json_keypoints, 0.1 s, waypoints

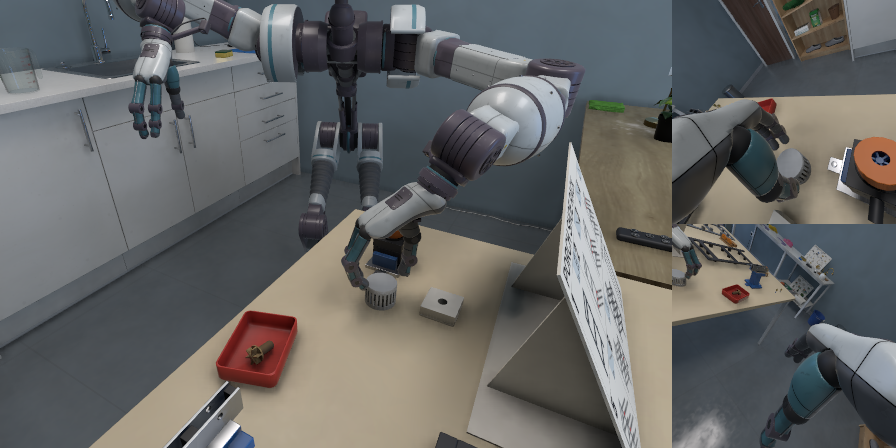R 594 -359 982, 0 0 -100, 100 0 0, 119, tips 21 -14 152, 30 130 154, 6 130 155. L 887 143 815, 0 1 -100, -40 91 0, 61, tips 22 -18 153, 34 -99 155, 9 -99 155. Base. Camera 1468 124 1240, -86 -9 -50, -11 99 0
{"right": {"points": [593.6, -359.3, 1102.2, 524.1, -359.2, 982.2, 663.1, -359.3, 982.2], "thumb": [21.3, -13.6, 151.9], "index": [30.0, 129.6, 153.6], "middle": [5.7, 130.3, 154.5]}, "left": {"points": [886.7, 142.5, 934.9, 870.9, 180.3, 815.0, 903.5, 106.3, 814.7], "thumb": [21.7, -18.1, 153.3], "index": [33.8, -99.5, 154.8], "middle": [9.0, -99.3, 154.6]}, "base": [0.0, 0.0, 0.000]}

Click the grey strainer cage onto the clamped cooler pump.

{"right": {"points": [593.4, -359.1, 1102.4, 524.0, -359.0, 982.4, 663.0, -359.1, 982.5], "index": [30.0, 129.5, 153.6]}, "left": {"points": [885.2, 140.7, 912.8, 871.1, 177.6, 792.9, 902.3, 105.1, 792.9], "thumb": [21.7, -19.1, 153.3], "index": [33.8, -97.5, 154.8], "middle": [9.0, -97.3, 154.6]}, "base": [0.0, 0.2, 0.001]}
